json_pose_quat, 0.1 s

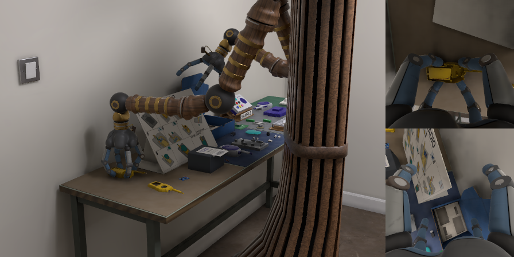R 350 -444 271, 56 26 -78, 6 -96 -27, 195, tips 0 -110 179, 109 0 179, 0 109 179, -109 0 179. L 645 26 21, 0 0 -100, -87 -49 0, 65, tips 0 42 177, 39 4 176, -2 -42 177, -44 -4 178. Base. Camera 296 2001 783, 3 -96 -28, -100 -3 -1
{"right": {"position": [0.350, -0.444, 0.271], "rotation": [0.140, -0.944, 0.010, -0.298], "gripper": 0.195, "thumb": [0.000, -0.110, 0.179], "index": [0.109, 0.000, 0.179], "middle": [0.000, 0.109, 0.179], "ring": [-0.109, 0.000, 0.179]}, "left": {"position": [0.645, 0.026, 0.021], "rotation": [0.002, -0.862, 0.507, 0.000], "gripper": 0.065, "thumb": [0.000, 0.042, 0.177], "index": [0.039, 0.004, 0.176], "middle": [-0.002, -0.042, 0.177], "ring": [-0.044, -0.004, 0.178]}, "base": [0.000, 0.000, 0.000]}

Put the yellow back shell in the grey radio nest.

{"left": {"position": [0.645, 0.027, 0.022], "gripper": 0.050, "thumb": [0.000, 0.031, 0.173], "index": [0.027, -0.005, 0.172], "middle": [0.001, -0.026, 0.171], "ring": [-0.025, 0.006, 0.171]}}
